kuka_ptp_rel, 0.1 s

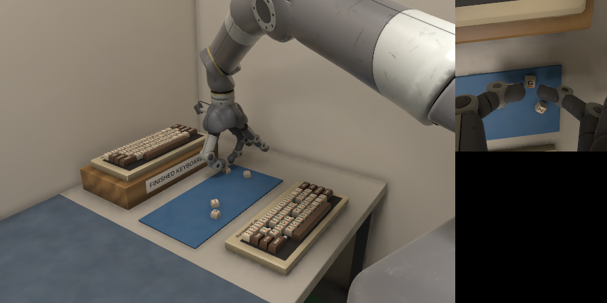R joints 0 67 -21 55 -1 70 43, 781 -132 32, 1 -6 -100, 18 -98 6, 15, tips 0 -20 158, 30 122 160, 0 18 160, -30 123 159. Torso joints 812. Camera -16 405 497, 76 -51 -41, -56 -83 0

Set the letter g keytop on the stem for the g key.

PTP_REL {A1 0.09, A2 0.50, A3 0.07, A4 -0.32, A5 0.11, A6 -0.22, A7 0.10}
GRIP(14.6)
